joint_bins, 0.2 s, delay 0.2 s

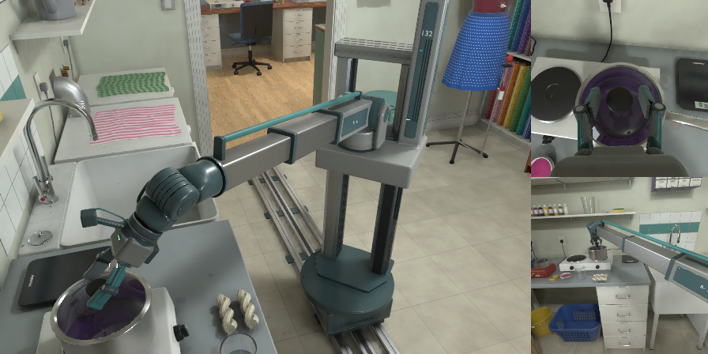R joints 4 100 245 253 -27 -62 -143, 1122 -158 224, 58 -43 -69, -59 -81 1, 62. Torso joints 600. Base. Camera 1448 385 780, -75 -42 -51, -48 88 -2

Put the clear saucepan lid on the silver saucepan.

126 133 123 123 130 122 128 255 128 128 128 128
